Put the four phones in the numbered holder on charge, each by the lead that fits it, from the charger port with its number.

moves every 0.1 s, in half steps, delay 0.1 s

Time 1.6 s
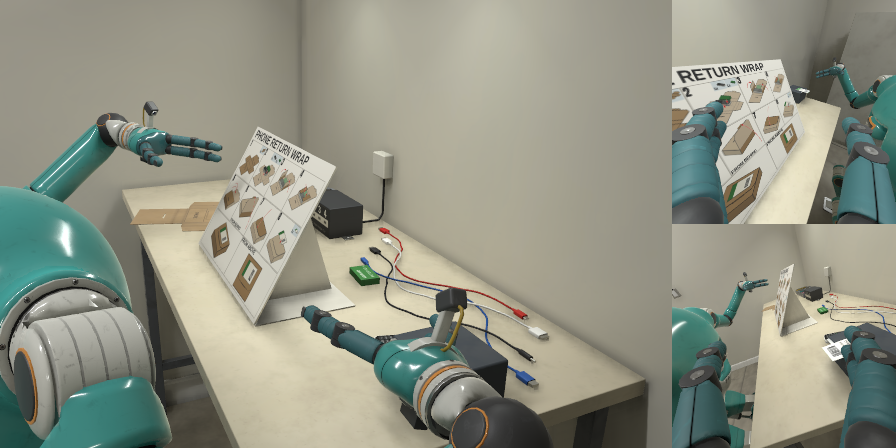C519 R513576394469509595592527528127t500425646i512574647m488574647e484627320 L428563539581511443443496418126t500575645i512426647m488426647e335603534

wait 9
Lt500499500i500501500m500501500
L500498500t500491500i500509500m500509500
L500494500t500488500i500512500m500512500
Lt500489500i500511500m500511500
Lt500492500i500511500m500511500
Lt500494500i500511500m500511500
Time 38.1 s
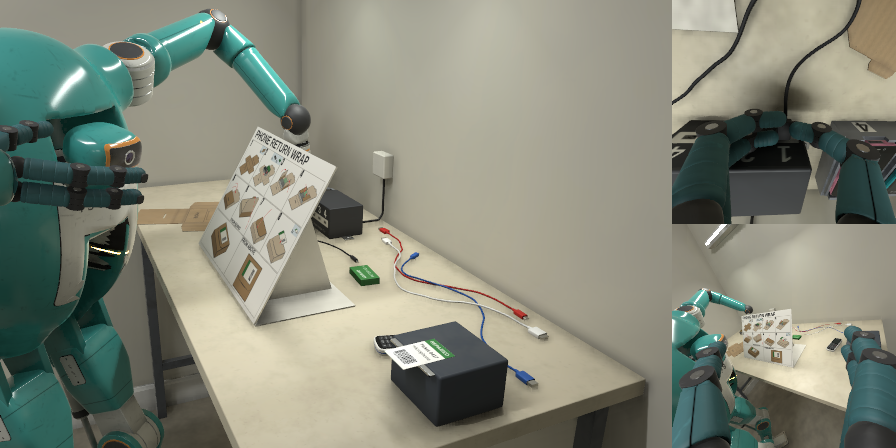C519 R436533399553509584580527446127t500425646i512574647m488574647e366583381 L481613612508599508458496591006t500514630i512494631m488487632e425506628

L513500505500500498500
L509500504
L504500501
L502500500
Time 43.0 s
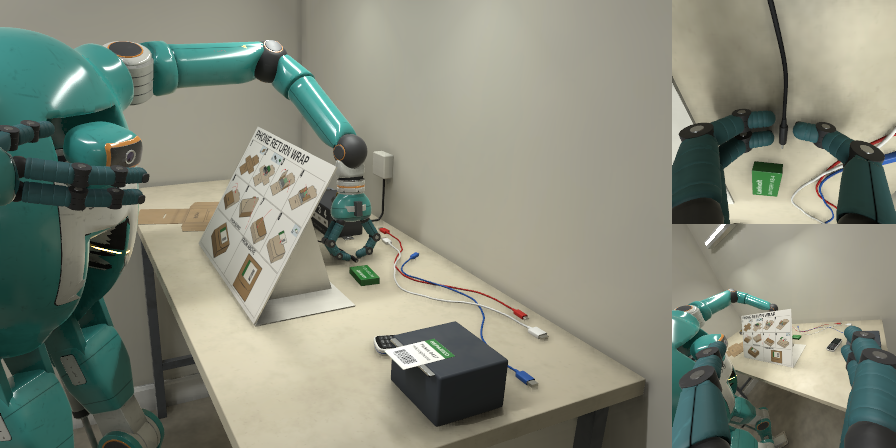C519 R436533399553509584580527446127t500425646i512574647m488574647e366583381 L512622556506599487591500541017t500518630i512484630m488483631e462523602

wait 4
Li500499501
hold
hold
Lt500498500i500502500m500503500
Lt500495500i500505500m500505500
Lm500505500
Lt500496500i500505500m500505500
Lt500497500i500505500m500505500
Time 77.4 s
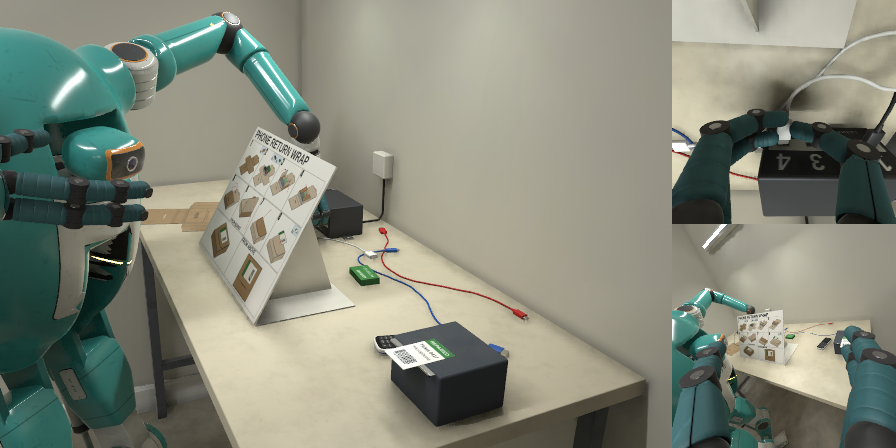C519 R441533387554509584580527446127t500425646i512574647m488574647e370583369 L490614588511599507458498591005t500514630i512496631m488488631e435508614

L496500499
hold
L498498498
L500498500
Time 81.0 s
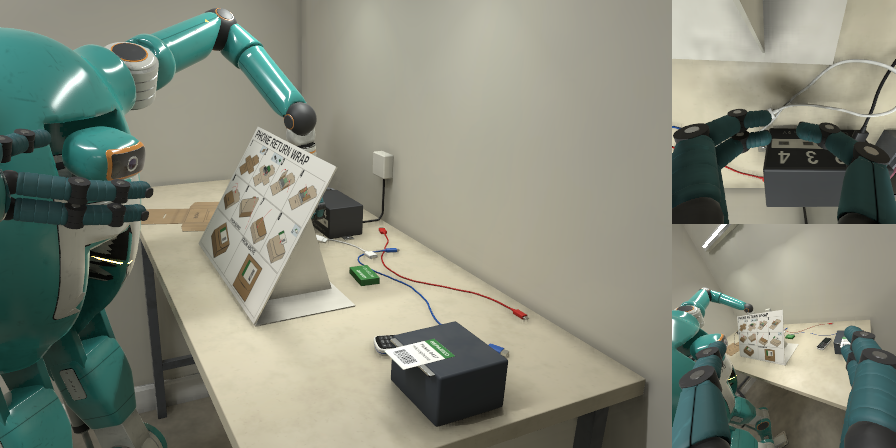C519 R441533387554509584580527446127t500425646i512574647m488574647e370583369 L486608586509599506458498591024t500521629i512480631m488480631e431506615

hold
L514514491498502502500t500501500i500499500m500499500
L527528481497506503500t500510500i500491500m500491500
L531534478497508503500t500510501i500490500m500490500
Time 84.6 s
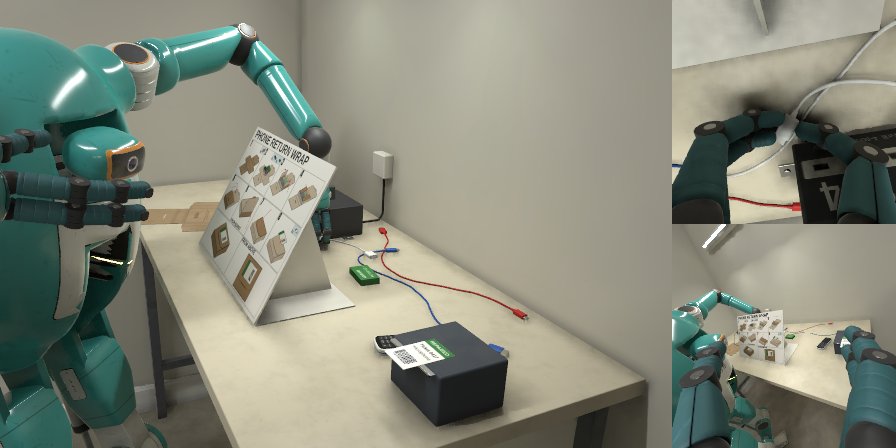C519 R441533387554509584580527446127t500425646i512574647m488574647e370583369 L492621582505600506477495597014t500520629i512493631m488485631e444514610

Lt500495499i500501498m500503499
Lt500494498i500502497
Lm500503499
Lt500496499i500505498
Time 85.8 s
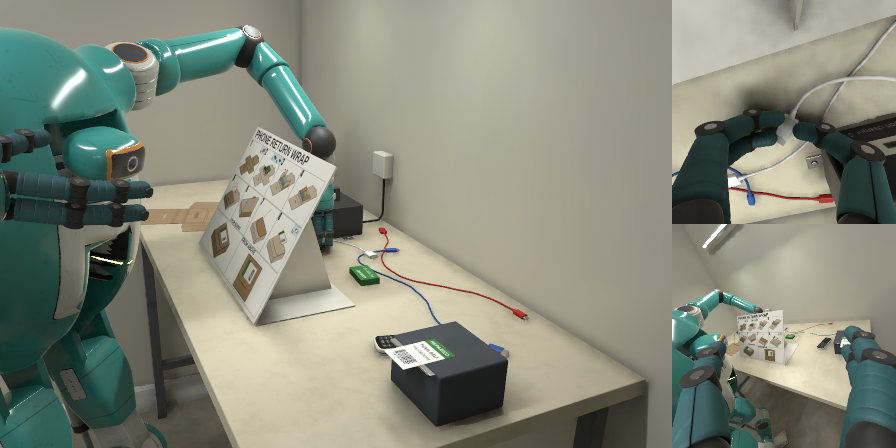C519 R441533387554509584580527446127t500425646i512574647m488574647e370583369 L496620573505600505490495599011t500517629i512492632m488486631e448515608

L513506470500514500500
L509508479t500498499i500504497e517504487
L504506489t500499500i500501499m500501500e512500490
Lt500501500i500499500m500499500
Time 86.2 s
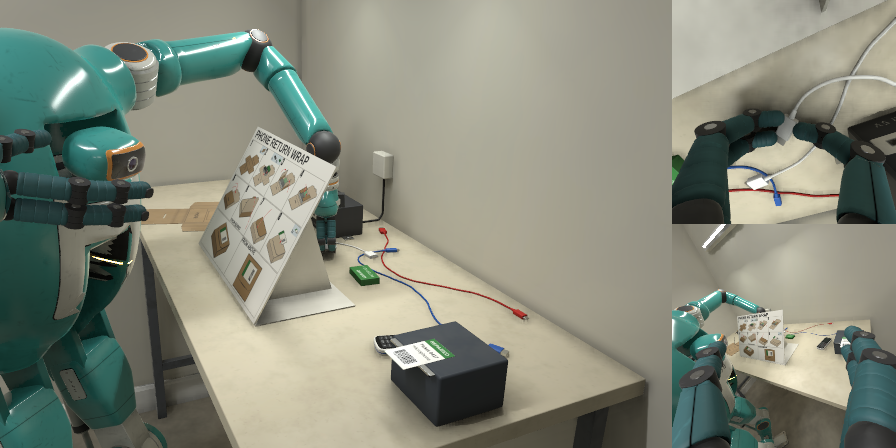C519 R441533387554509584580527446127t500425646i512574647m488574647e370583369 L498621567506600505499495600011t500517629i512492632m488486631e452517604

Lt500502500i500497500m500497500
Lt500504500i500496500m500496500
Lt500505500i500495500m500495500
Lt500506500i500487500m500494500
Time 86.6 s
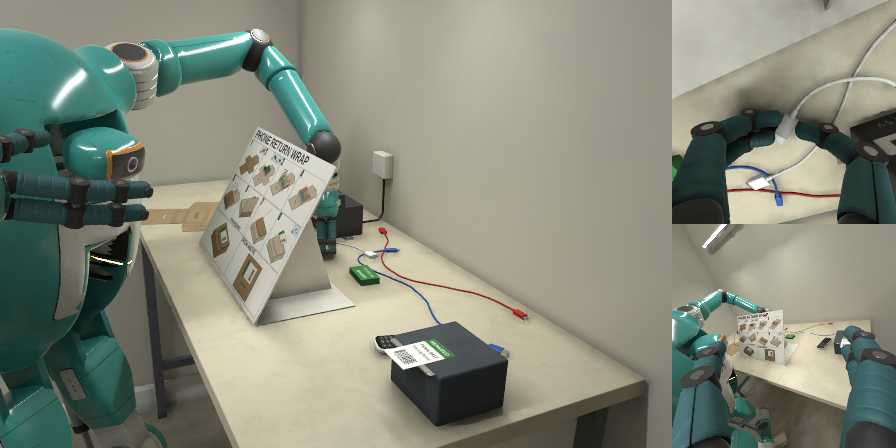C519 R441533387554509584580527446127t500425646i512574647m488574647e370583368 L498621567506600505498495600017t500521630i512489632m488483631e453517604

Lt500502500i500489499m500496500
Li500493499
Lt500499500
Lt500499500
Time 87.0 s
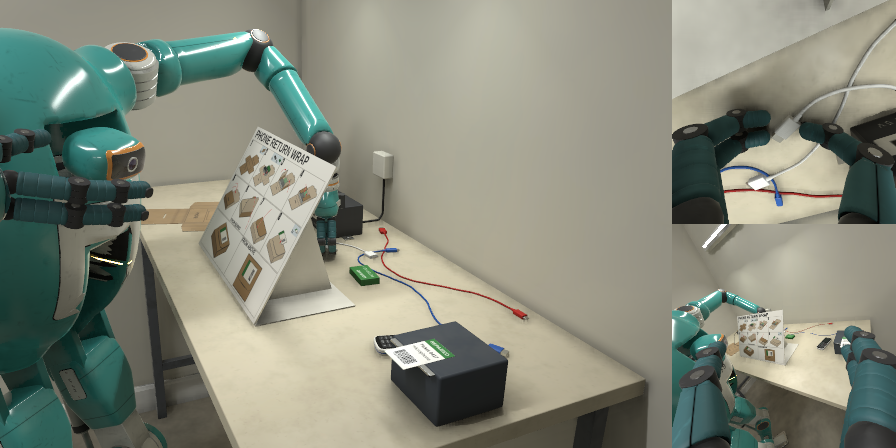C519 R441533387554509584580527446127t500425646i512574647m488574647e370583368 L498621567506600505498495600028t500524629i512479631m488479631e453517604

hold
L500498500
L500488500498506500500
L500480500497516497500
L498478502495528495500
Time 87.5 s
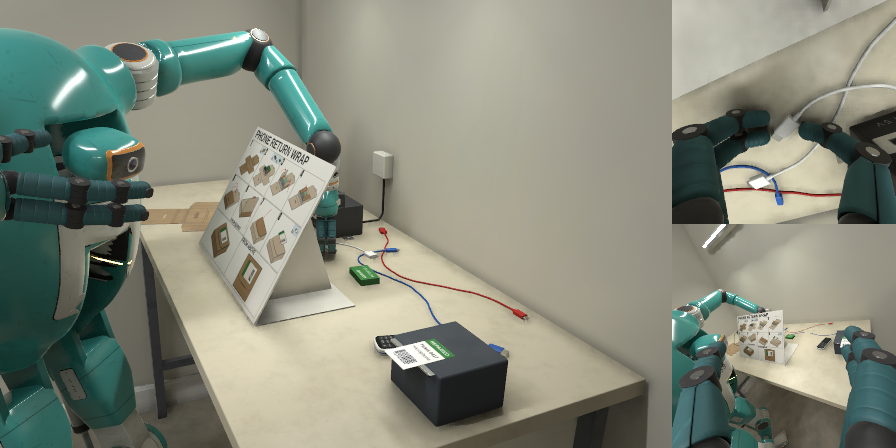C519 R441533387554509584580527446127t500425646i512574647m488574647e370583368 L498620567506600505500495600027t500523629i512479631m488478631e452516604

L493480505493538492500
L490484506491542492500
L491490504493540492500
L496496501497524495500
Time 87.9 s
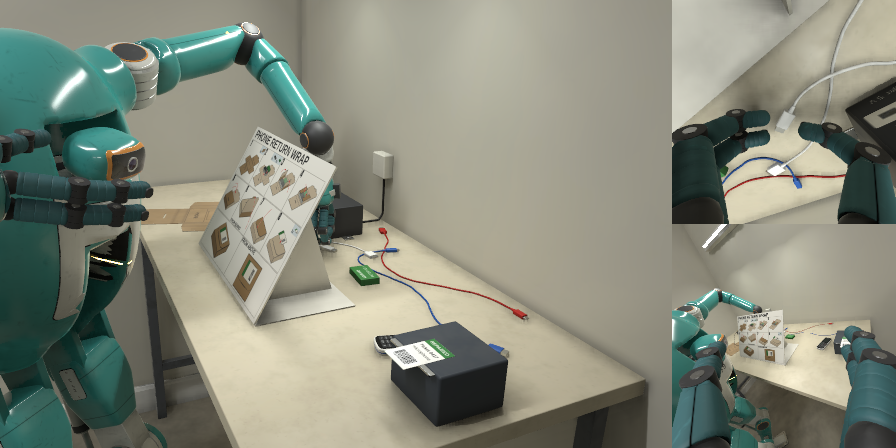C519 R441533387554509584580527446127t500425646i512574647m488574647e370583369 L497616568511599498526499596027t500523629i512479631m488478631e446513608

L498498500498508500500
hold
hold
L503506503500512498500i500501500m500501500
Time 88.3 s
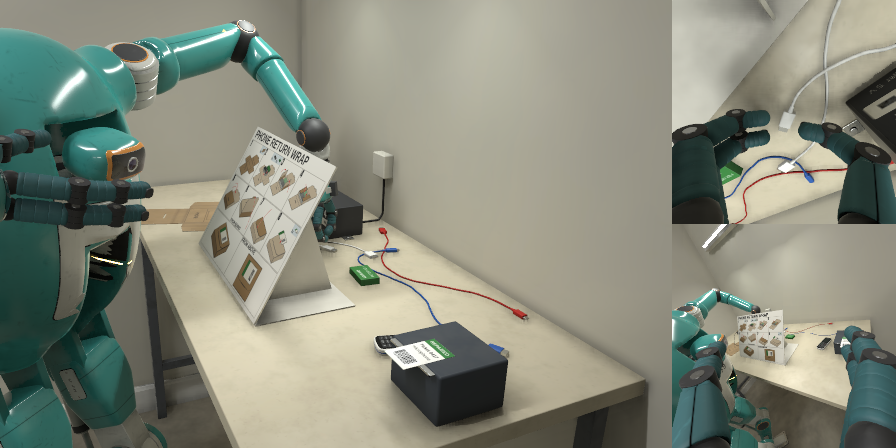C519 R441533387554509584580527446127t500425646i512574647m488574647e370583369 L496615568513599495537500593027t500523629i512479631m488478631e445512609

L505510505503524497500t500497499i500502499m500502499
L503514505503528497500t500499500i500501500m500501500
L503516505501526496500t500498499i500502499m500502499
L503518503501516496500t500500501i500501500m500501500
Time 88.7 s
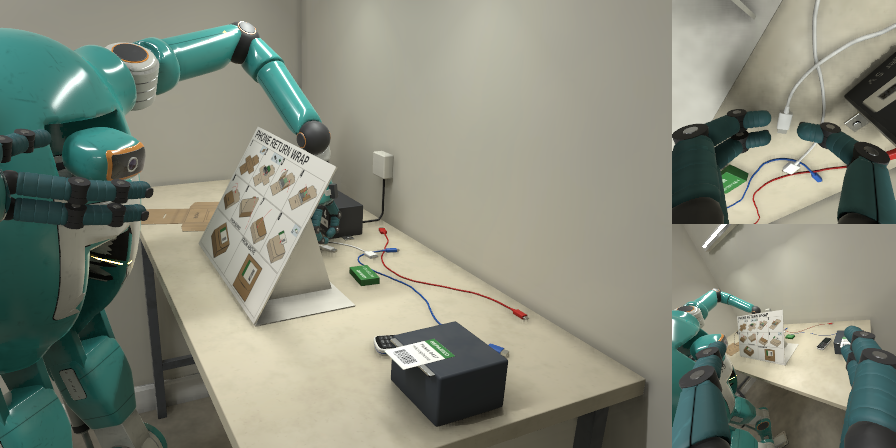C519 R441533387554509584580527446127t500425646i512574647m488574647e370583369 L497617569514599495550498587025t500521629i512480630m488480631e445513609

L502518502500508498500
L500518502
L500516500i500499500
hold
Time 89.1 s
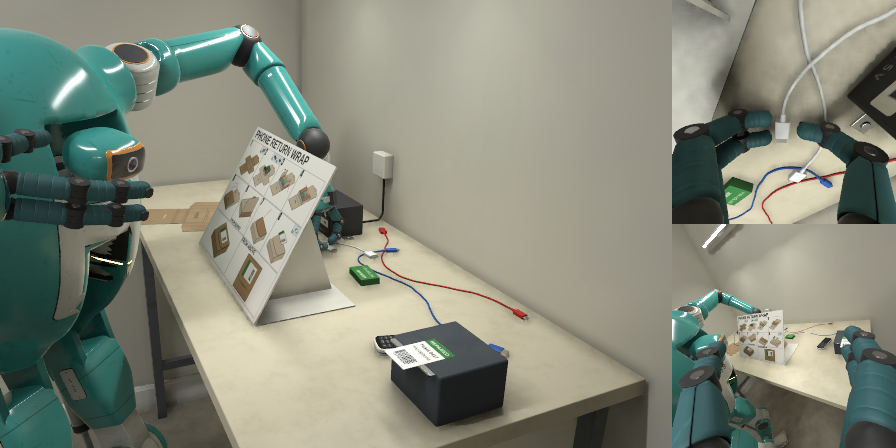C519 R441533387554509584580527446127t500425646i512574647m488574647e370583368 L498621569515599494557497582024t500522630i512481630m488480630e446515609

hold
L500502500t500500499i500499501
hold
Li500499502
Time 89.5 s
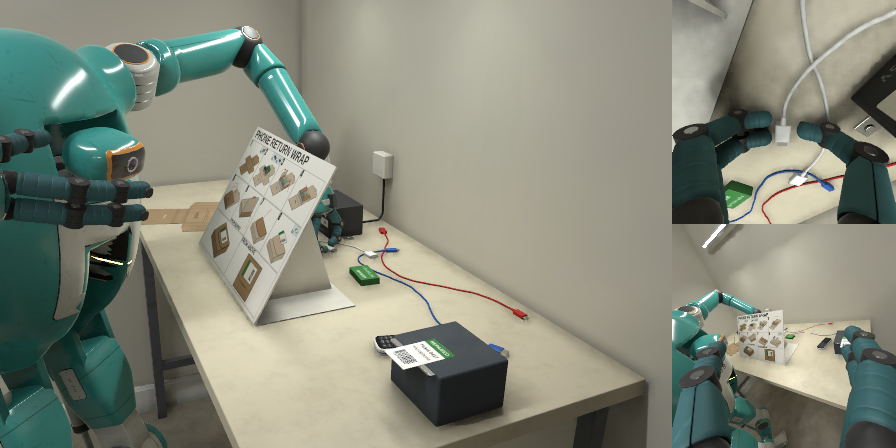C519 R441533387554509584580527446127t500425646i512574647m488574647e370583368 L498622569515599494557497582024t500521630i512481629m488481630e447515609

hold
Li500498502
L502502498
Lt500495500i500503502m500505500
Li500504501
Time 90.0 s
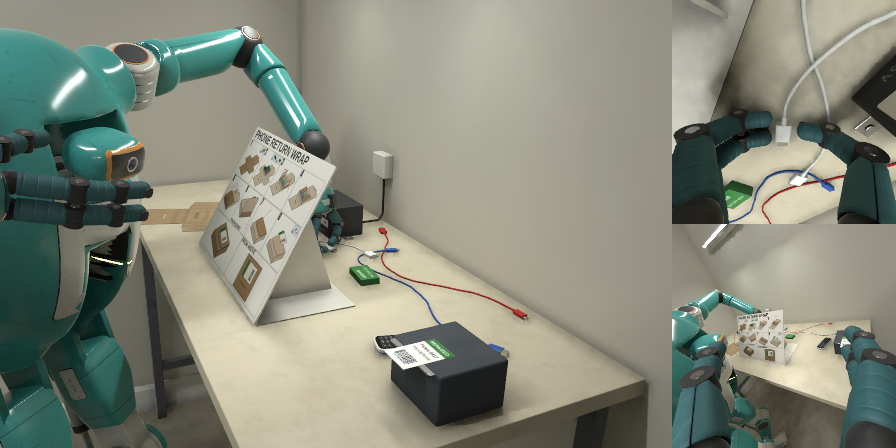C519 R441533387554509584580527446127t500425646i512574647m488574647e370583369 L498622569515599494557497582024t500521629i512481629m488481630e447515609

Lt500495500i500504501m500505500
L502502500t500497500i500504501m500505500
Lt500497500i500504501m500505500
Lt500497500i500504501m500502500
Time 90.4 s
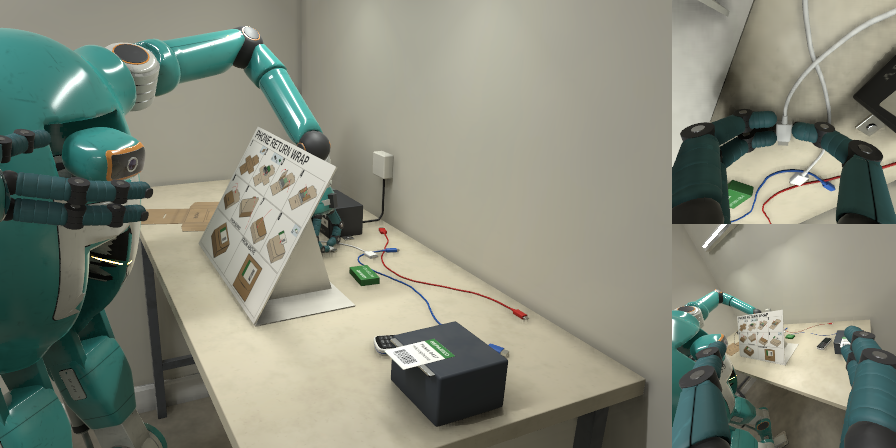C519 R441533387554509584580527446127t500425646i512574647m488574647e370583369 L498622569515599494557497582013t500516629i512485630m488486631e447515609

Lt500502500i500504501m500499500
Li500504501
Li500504501
Li500505501
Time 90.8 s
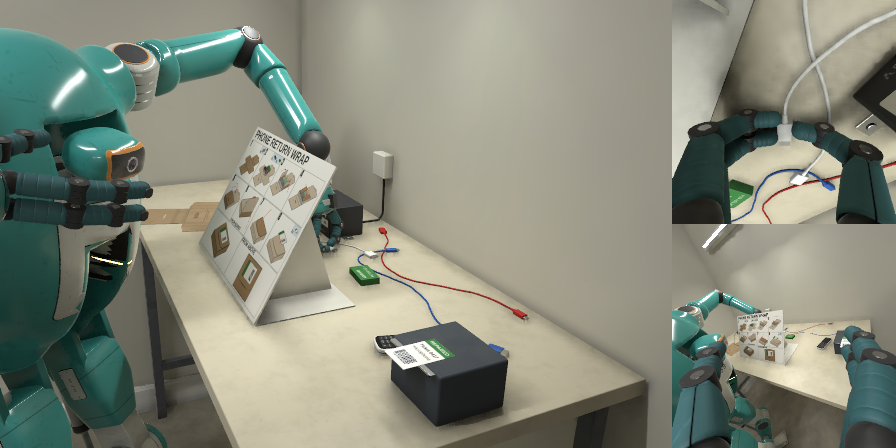C519 R441533387554509584580527446127t500425646i512574647m488574647e370583369 L498622569515599494557497582012t500517630i512490630m488487631e447515609

hold
Lt500497499i500500499m500502499
Lt500494498i500501499m500504498
Lt500492497i500503498m500506498
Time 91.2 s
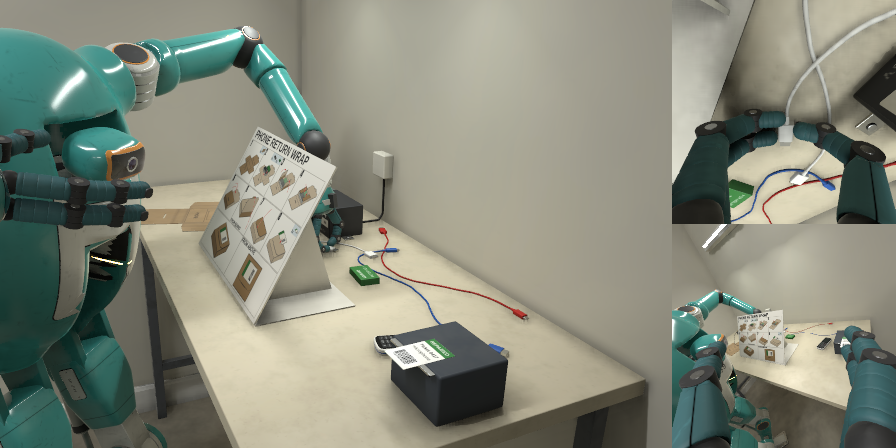C519 R441533387554509584580527446127t500425646i512574647m488574647e370583369 L498622568515599494557497582010t500517629i512493630m488487631e447515609

Lm500505498
Lt500494497i500504498
Lt500493497i500505498m500506497
hold
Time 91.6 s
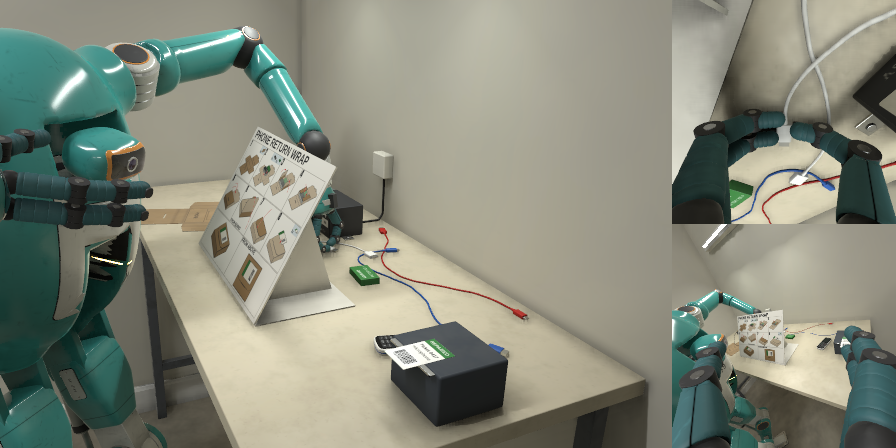C519 R441533387554509584580527446127t500425646i512574647m488574647e370583369 L498622569515599494557497582007t500515629i512493630m488487631e447515609

hold
L500490500
L500476500
L500460498
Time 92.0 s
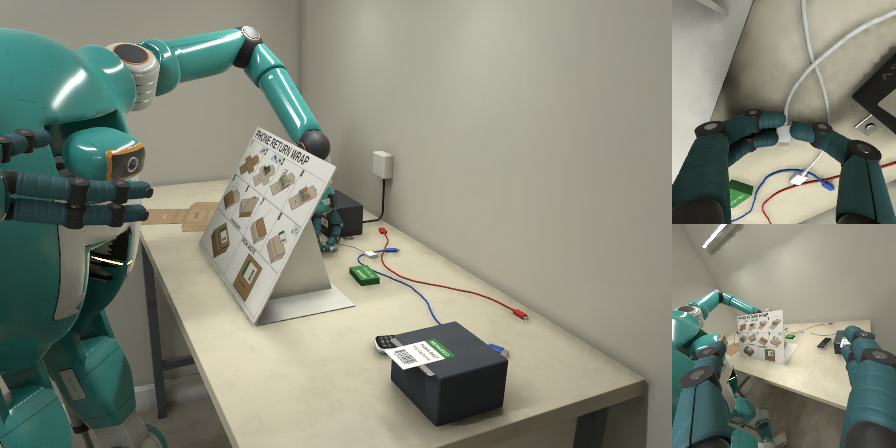C519 R441533387554509584580527446127t500425646i512574647m488574647e370583368 L498621569515599494557497582007t500514629i512494630m488487631e446515609

L498454502500496500500
L494462509500482502500
L488474516499468504500
L481486522499454504500
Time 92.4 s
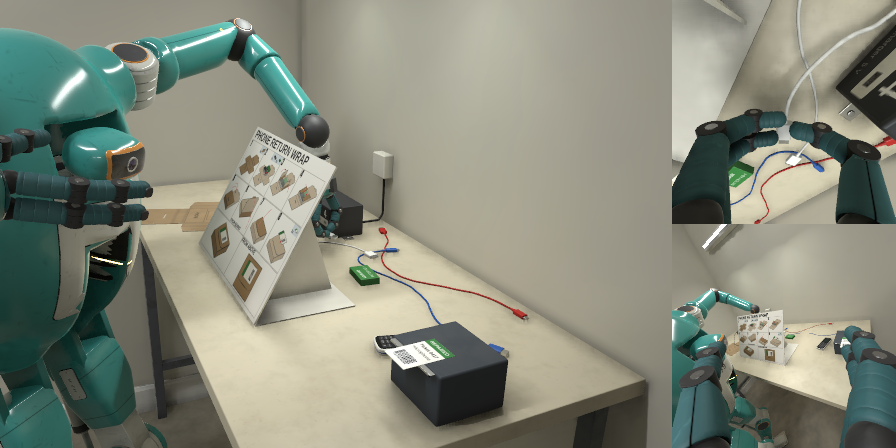C519 R441533387554509584580527446127t500425646i512574647m488574647e370583368 L497613570515599495552497586006t500514630i512494630m488487631e442511611

L476496527499442504500
L475500531501436504500
L475502531501436506500
L475502529499442506500
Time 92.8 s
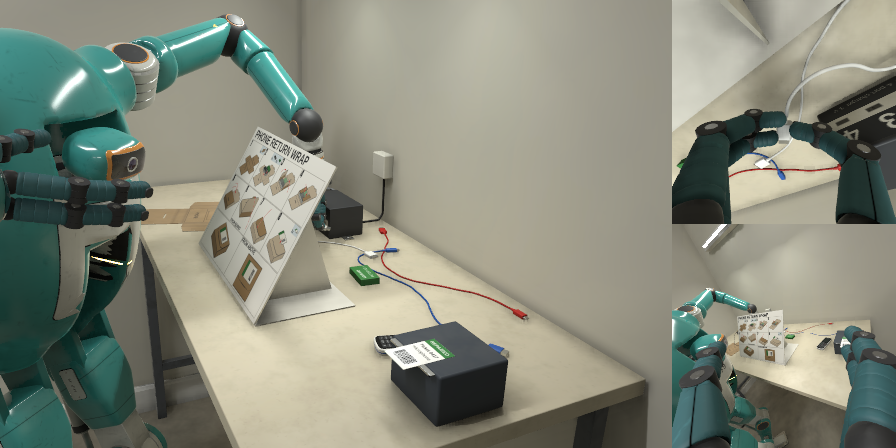C519 R441533387554509584580527446127t500425646i512574647m488574647e370583368 L492611575513599500513499599006t500514630i512494630m488487631e438509613

L480502526501452504500
L482506525503460505500
L484510525503464505500
L487508524503470505500
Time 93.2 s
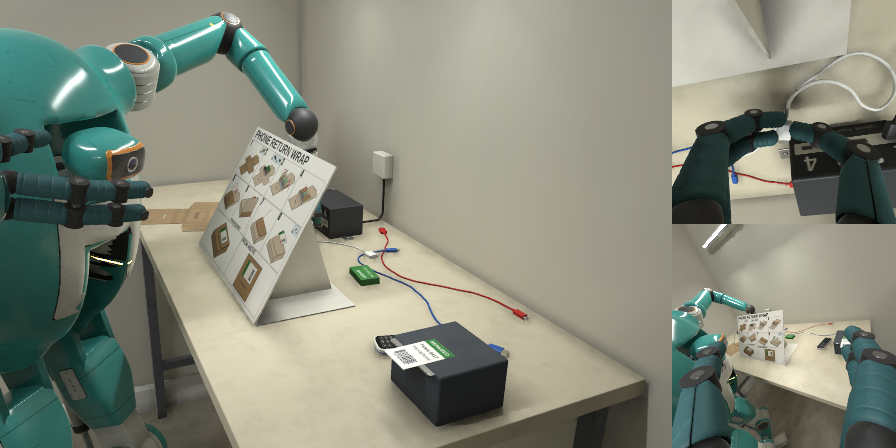C519 R441533387554509584580527446127t500425646i512574647m488574647e370583369 L487612582509600504475499597006t500514630i512494630m488487631e435508614

L490506518503480503500
L496504509502490502500
hold
hold
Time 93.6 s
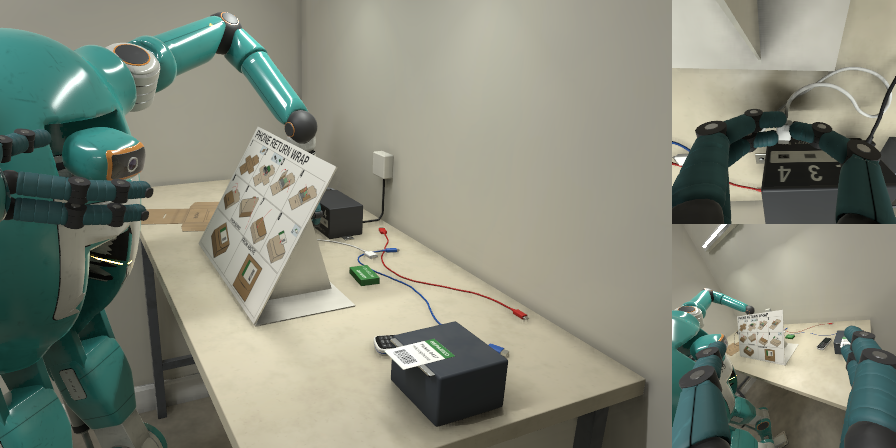C519 R441533387554509584580527446127t500425646i512574647m488574647e370583369 L485613586506600507459496591006t500514630i512494630m488487631e434508614

hold
hold
hold
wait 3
L505500503504500493500
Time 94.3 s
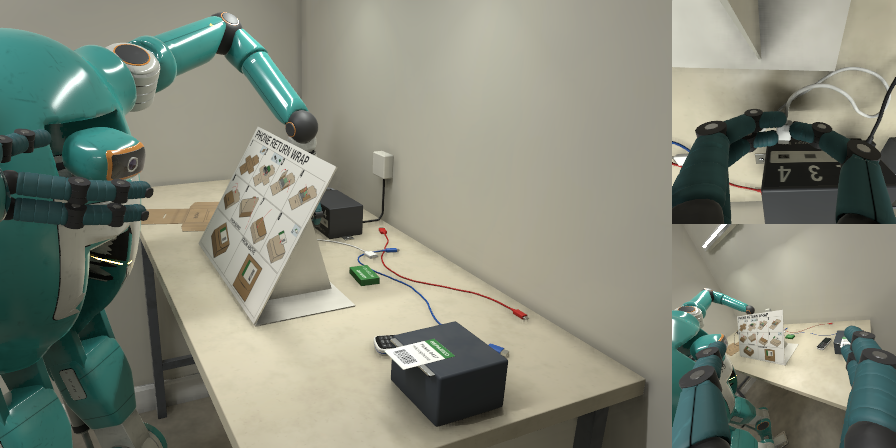C519 R441533387554509584580527446127t500425646i512574647m488574647e370583368 L485613586505600507459496591006t500514630i512494630m488487631e434508614

L511502506507500487500
L513502507507500487500
L513500507504500489500
L513500507
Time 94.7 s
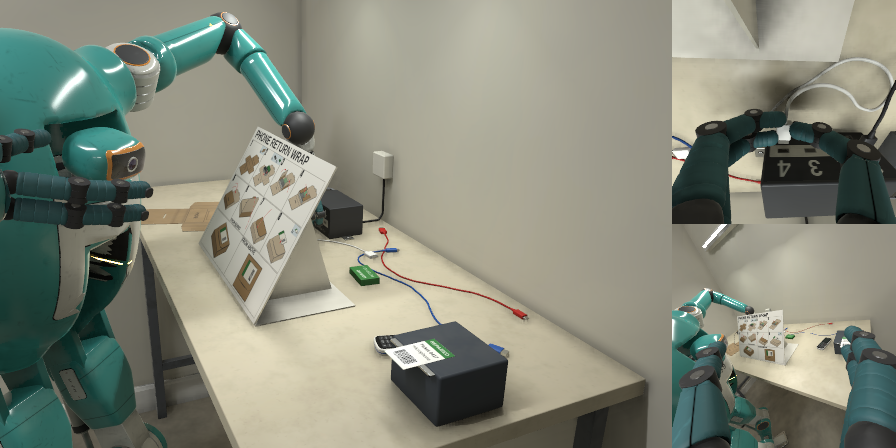C519 R441533387554509584580527446127t500425646i512574647m488574647e370583368 L487613587512599510459496591006t500514630i512494630m488487631e434508614

L511500504
L508502502
L505502503
L503502503
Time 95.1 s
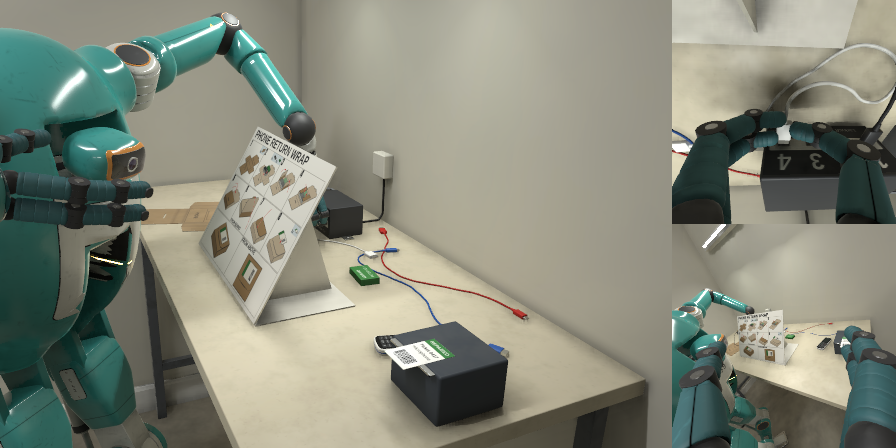C519 R441533387554509584580527446127t500425646i512574647m488574647e370583368 L490613588515598511459496591006t500514630i512494630m488487631e434508614

hold
L504500501
hold
L504500501
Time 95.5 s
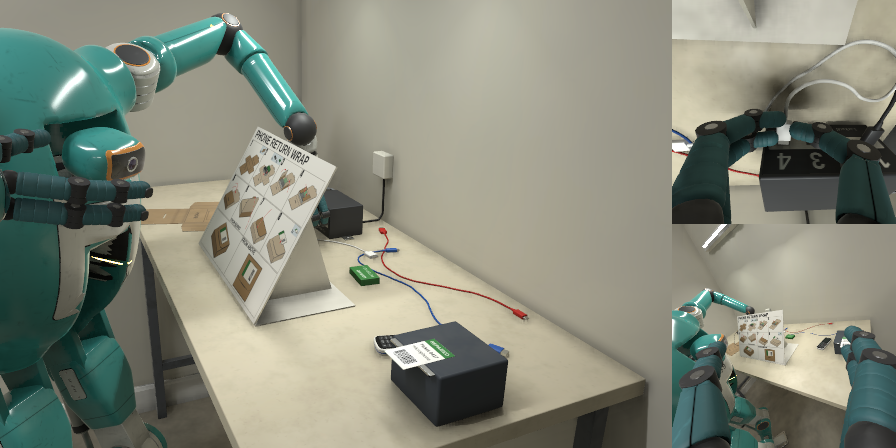C519 R441533387554509584580527446127t500425646i512574647m488574647e370583368 L490614588515598511459496591006t500514630i512494630m488487631e435509614

hold
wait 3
L503500503505500503500
L505500503509500504500
L507500504507500504500
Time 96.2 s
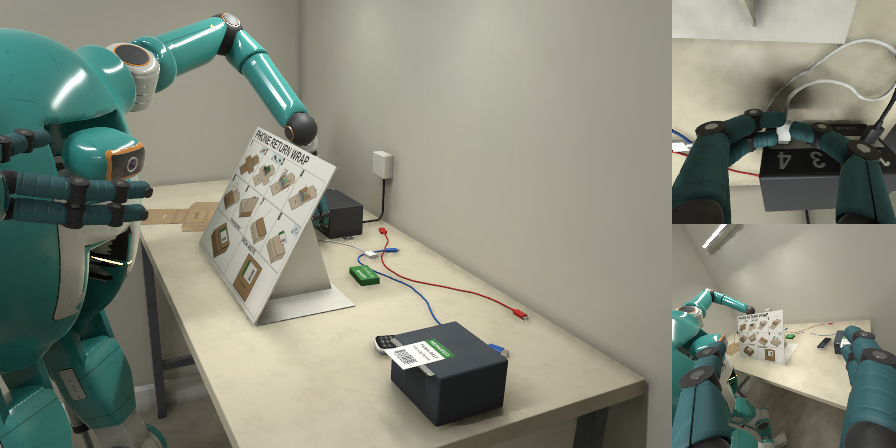C519 R441533387554509584580527446127t500425646i512574647m488574647e370583368 L490614588514598513459494591006t500514630i512494630m488487631e435509614

hold
L507500504488500497500
L507500504477498493500
L509498506486498497500
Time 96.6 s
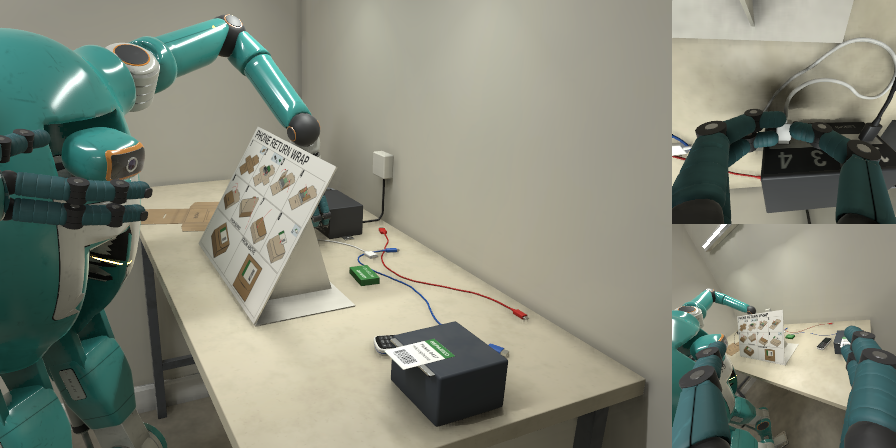C519 R441533387554509584580527446127t500425646i512574647m488574647e370583368 L490614588513598512459494591006t500514630i512494630m488487631e436509614

L509498504501500504500
L511500504505502505500
L516500503503500503500
L517500508
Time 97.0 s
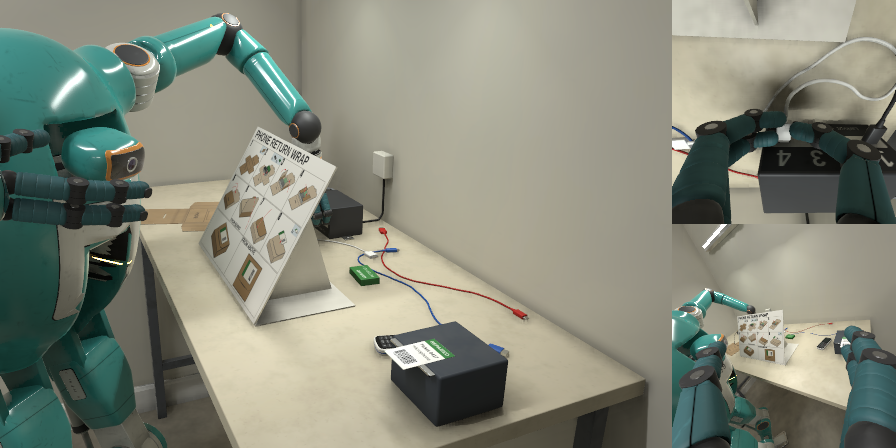C519 R441533387554509584580527446127t500425646i512574647m488574647e370583368 L491613589512599508459498591006t500514630i512494630m488487631e435509614

L516500510502500498500
L518500510
L519500508
hold
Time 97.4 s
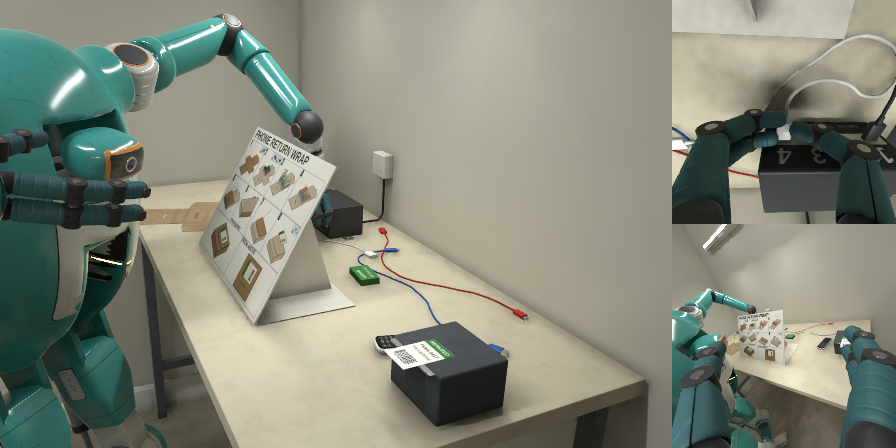C519 R441533386554509584580527446127t500425646i512574647m488574647e370583368 L492613589511599509458496591006t500514630i512494630m488487631e436509614

L513500505
hold
hold
L507500504
L504500501
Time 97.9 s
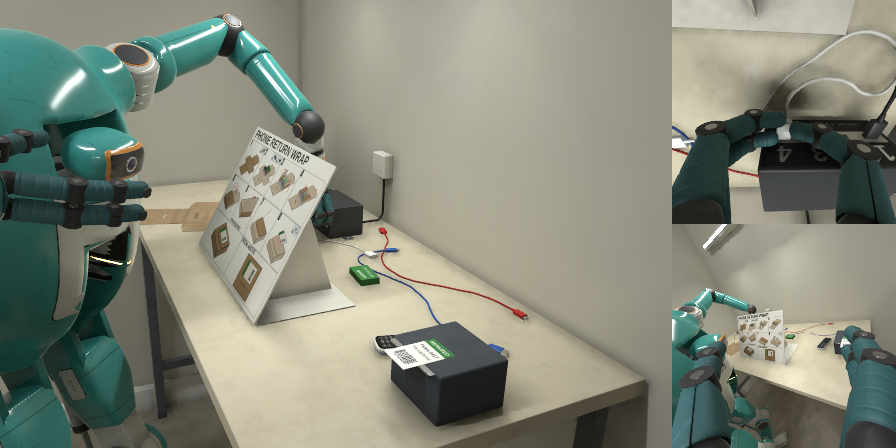C519 R441533387554509584580527446127t500425646i512574647m488574647e370583368 L492613589511599509458496591006t500514630i512494630m488487631e436509614

L500500500
L498498500t500493496m500507497
Lt500495497i500501499m500505498
Lt500500499i500494500m500500499
Lt500503500i500490500m500496499
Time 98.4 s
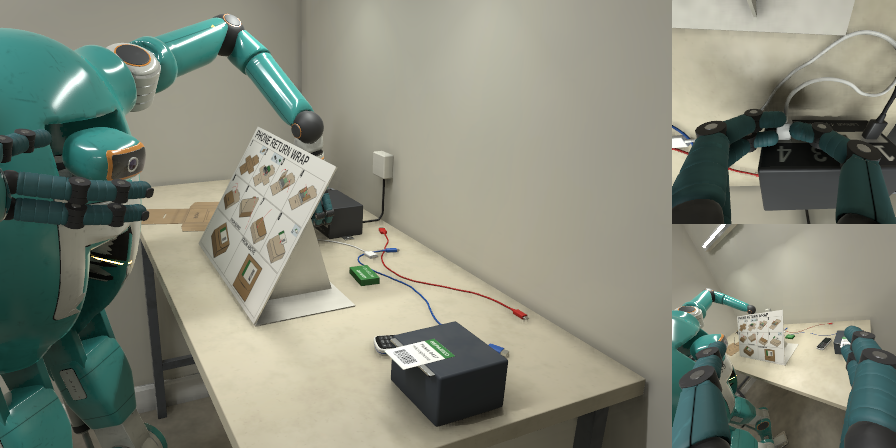C519 R441533387554509584580527446127t500425646i512574647m488574647e370583369 L492613589512599510458496591006t500514630i512494630m488487631e436509614

Lt500504500i500490500
Li500493501m500496500
Li500497501
Lm500499500
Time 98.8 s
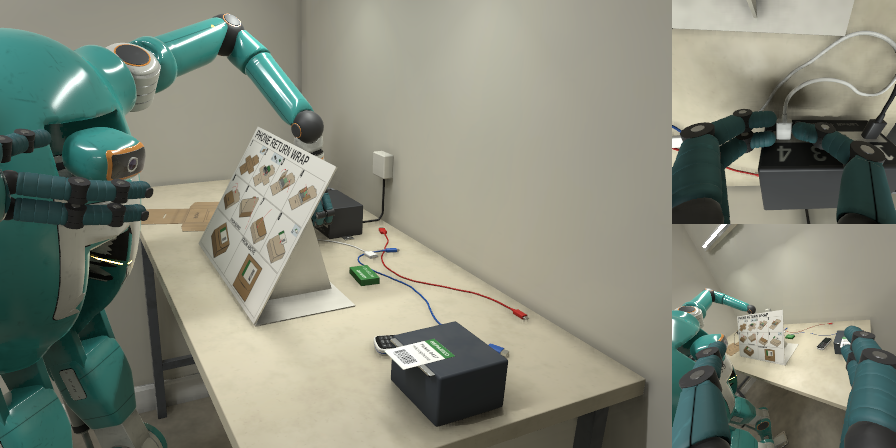C519 R441533387554509584580527446127t500425646i512574647m488574647e370583369 L492613589512599509458496591016t500517629i512484630m488484630e435509614

L500498500
L500486500
L497472497t500504500i500496500m500496500
L489462494t500505500i500495500m500495500
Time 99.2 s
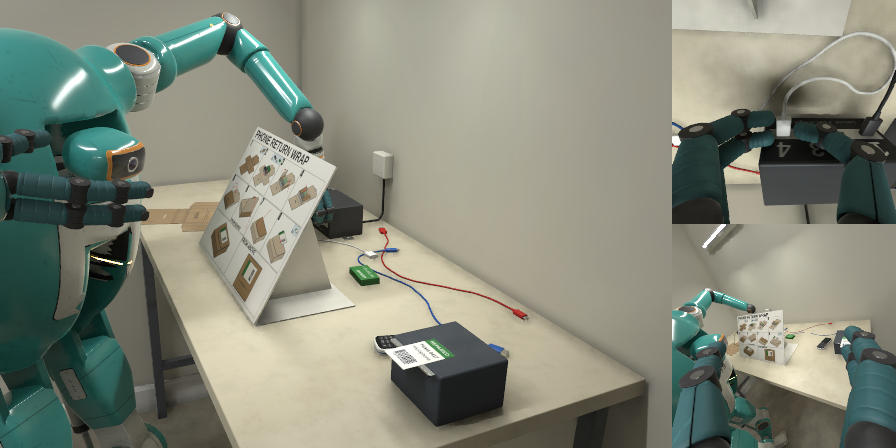C519 R441533387554509584580527446127t500425646i512574647m488574647e370583369 L492611589512599509458496591018t500518630i512483631m488483630e435508614

L482460490500504500500
L490462479498520502500
L502468470496538501500
L516480463496554501500
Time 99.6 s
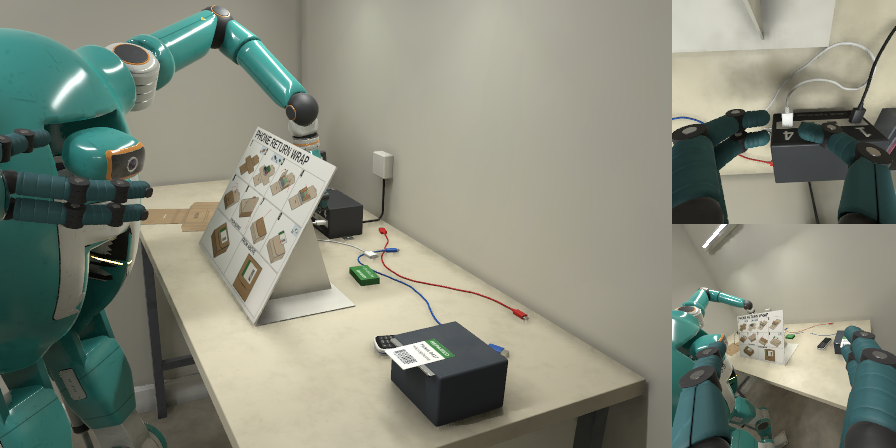C519 R441533387554509584580527446127t500425646i512574647m488574647e370583369 L490602585513599507468497595028t500523629i512478631m488478630e430505615

L529490461495566503500
L539498461495570503500
L545504463496572501500e538510486
L546510465498572500500e545512479
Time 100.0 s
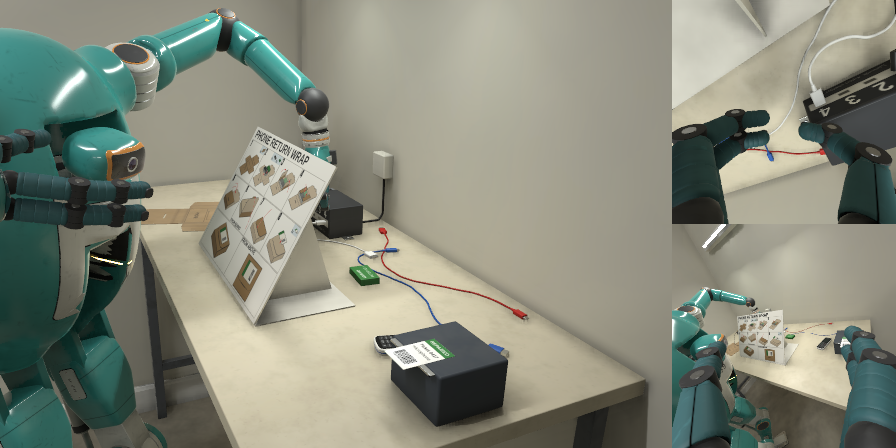C519 R441533387554509584580527446127t500425646i512574647m488574647e370583369 L496601577512599498517500598028t500523630i512478631m488478630e434506614

L548512465498572498500e548512478
L548522467498570500500
L554518469498568500500
L553532474498560500500
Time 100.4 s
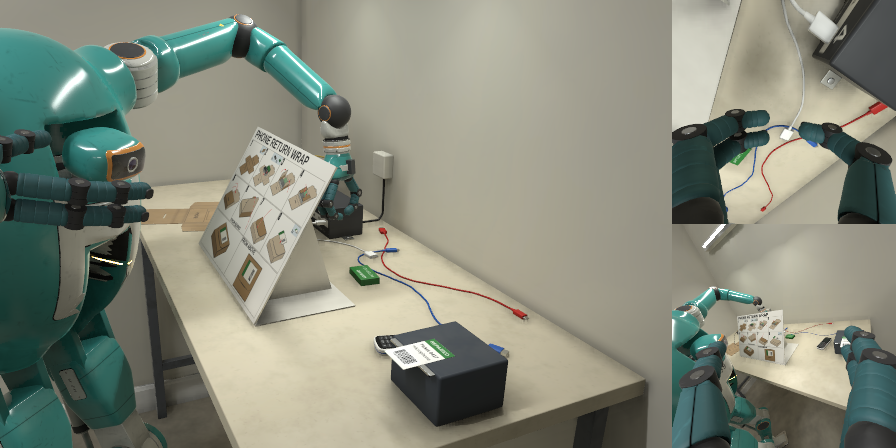C519 R441533387554509584580527446127t500425646i512574647m488574647e370583369 L507604569510599491566500575028t500523630i512478631m488478630e445509609

L553540483498552498500
L545538489498540498500
L535530491500530498500
L518516494500516498500
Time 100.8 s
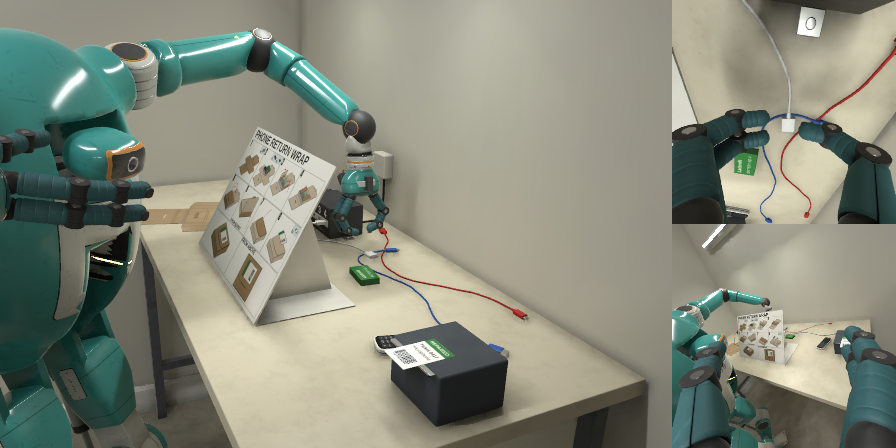C519 R441533387554509584580527446127t500425646i512574647m488574647e370583368 L518611565506599488588500547028t500523630i512478631m488478630e455517602

L504504499
hold
hold
L504510493504494501500
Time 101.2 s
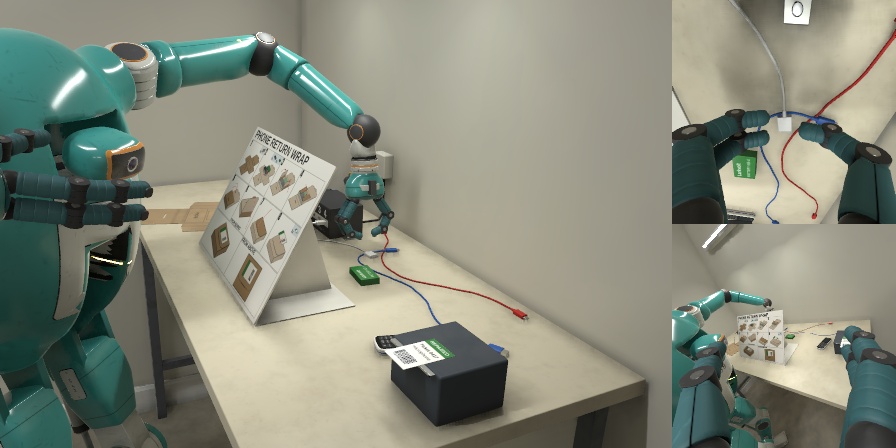C519 R441533387554509584580527446127t500425646i512574647m488574647e370583369 L519612565506599488590499543028t500523630i512478631m488478630e457519600

L509520486508490502500
L510524484510488500500
L509522486510488500500
L506520491
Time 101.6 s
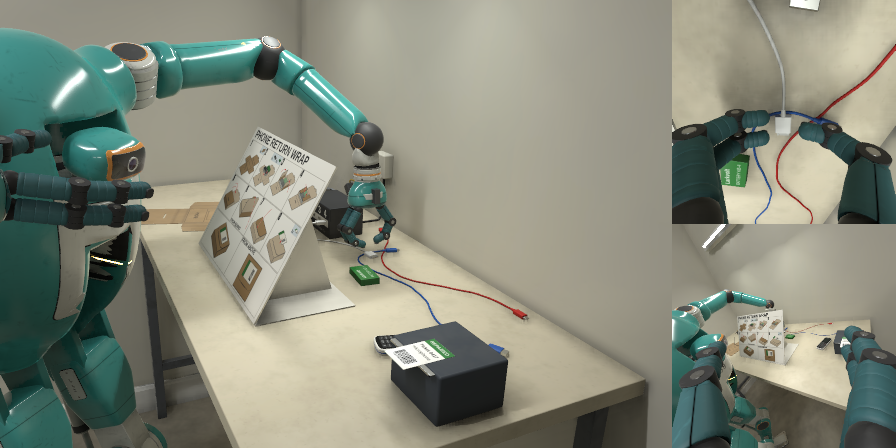C519 R441533387554509584580527446127t500425646i512574647m488574647e370583369 L521617562506600494587497550028t500523630i512478631m488478630e461521597

L501520496502498500500
L500518500
L500516500
hold
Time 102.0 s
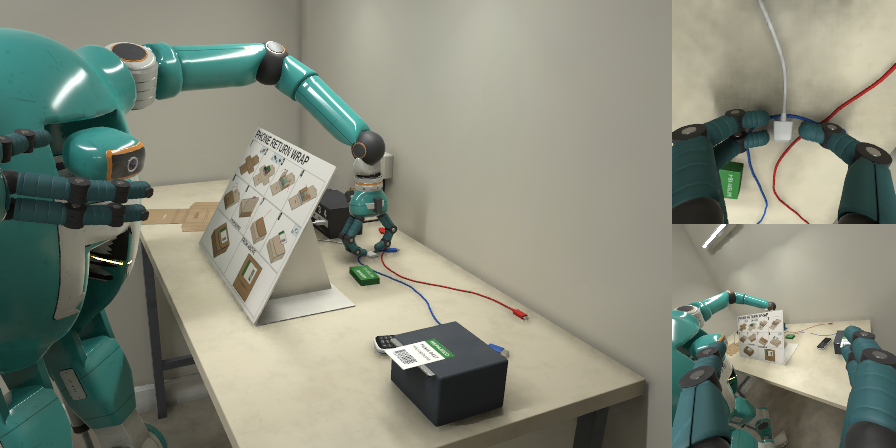C519 R441533387554509584580527446127t500425646i512574647m488574647e370583369 L522621562506600496586497552028t500523630i512478631m488478630e463523595

hold
hold
hold
hold
L500502498t500495500i500505500m500504500
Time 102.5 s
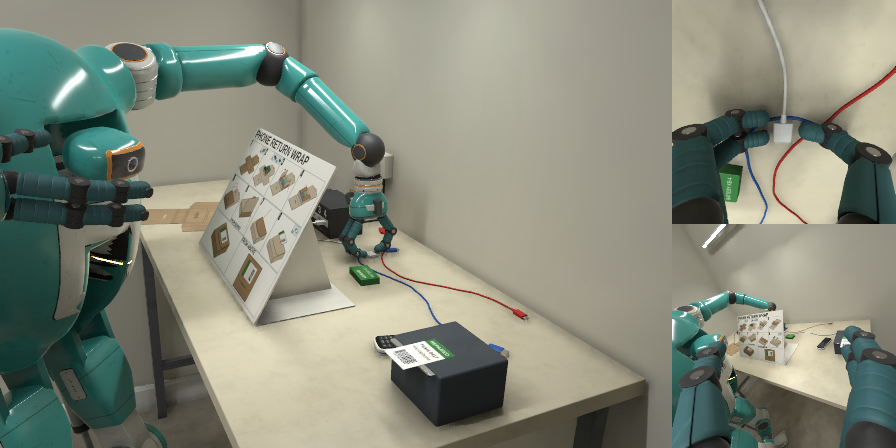C519 R441533387554509584580527446127t500425646i512574647m488574647e370583369 L522621562506600496586497552028t500523629i512478631m488478630e463524595

Lt500494500m500505500
L498500498i500505500
Lt500497500i500506499m500505500
Lt500498500i500505500m500505500
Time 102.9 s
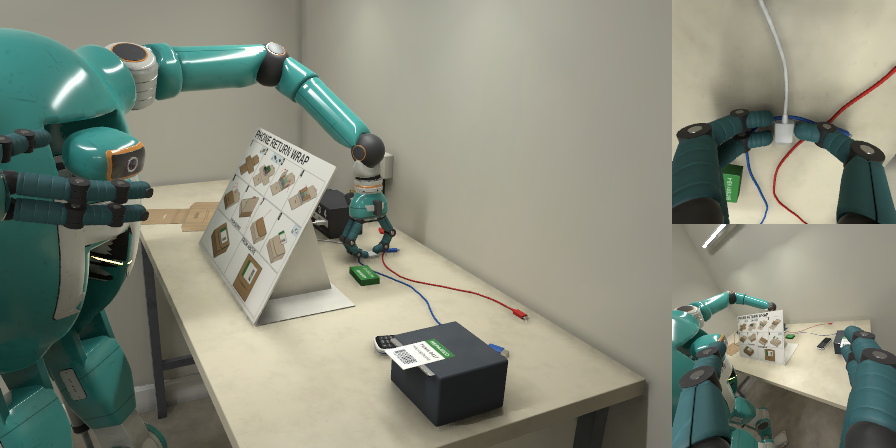C519 R441533387554509584580527446127t500425646i512574647m488574647e370583369 L522622561506600496586497551019t500518629i512482631m488482630e463524594

Lt500498500i500505500m500505500
Lt500502500i500505500m500505500
Li500505500m500499500
Li500506500
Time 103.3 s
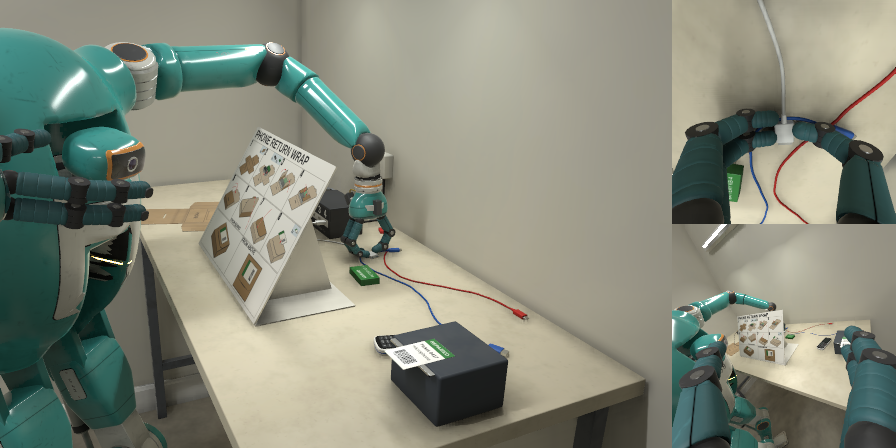C519 R441533387554509584580527446127t500425646i512574647m488574647e370583369 L522621561506600496586497551013t500517630i512488631m488486631e463524594

Li500506500
Li500506500m500499500
Li500506499
Li500506499
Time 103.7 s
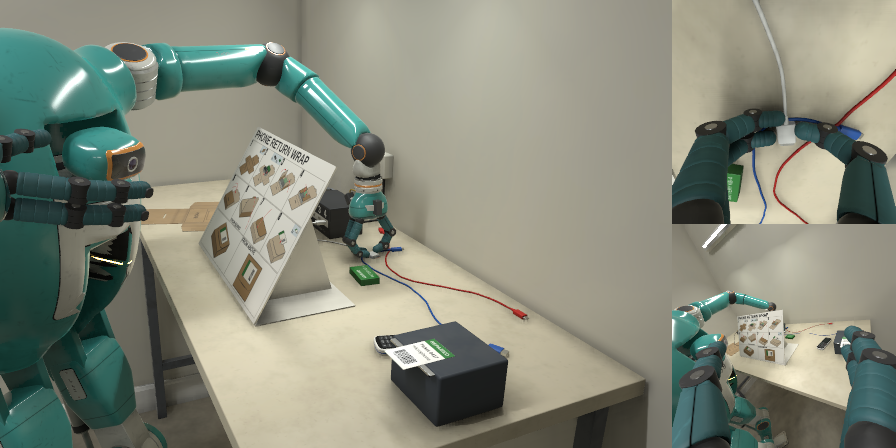C519 R441533387554509584580527446127t500425646i512574647m488574647e370583369 L522621561506600496586497551013t500519630i512494632m488485631e463524594

Lt500495499i500502498m500502499
Lt500493498i500502498m500504499
Li500502497
Li500504497
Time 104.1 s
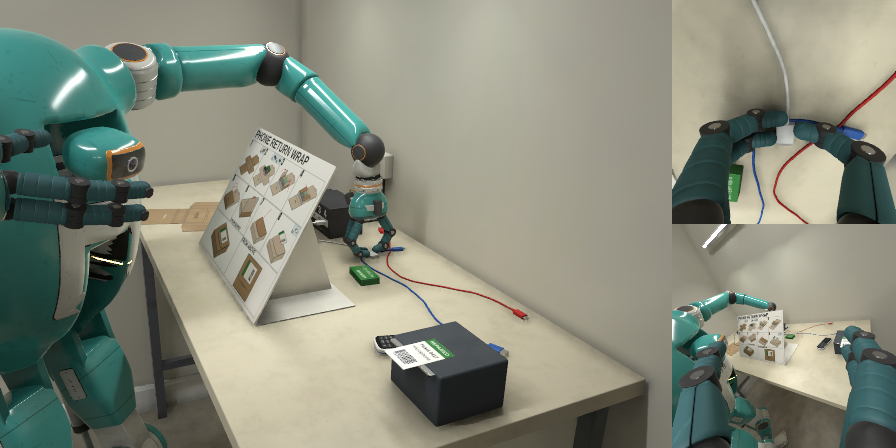C519 R441533387554509584580527446127t500425646i512574647m488574647e370583369 L522621561506600496586497552010t500517630i512495632m488486630e463524594

Lt500495498m500503499
Lt500494497i500505497m500504498
L500502500
Lt500493497i500506497m500505498
L498500500
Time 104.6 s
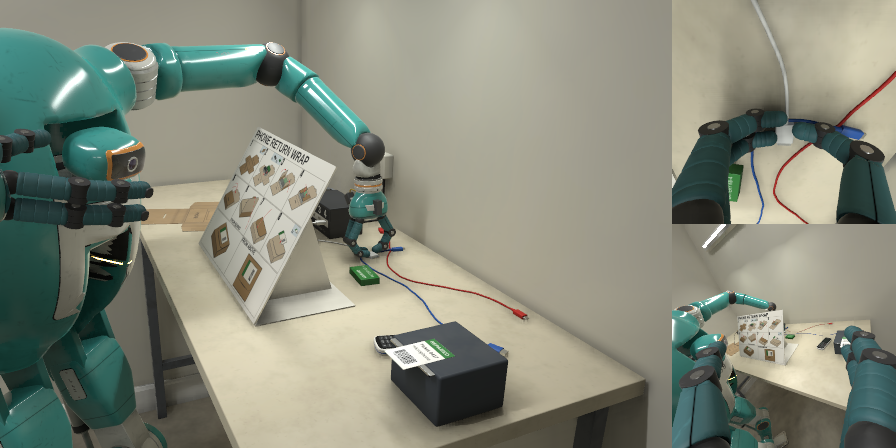C519 R441533387554509584580527446127t500425646i512574647m488574647e370583369 L522621561506600496586497552009t500517630i512495631m488486631e463524594

L488492499t500492496i500507496
L476484499498502498500m500506497e487476514
L459486499495506497500t500492496
L447494499493510496500m500507497
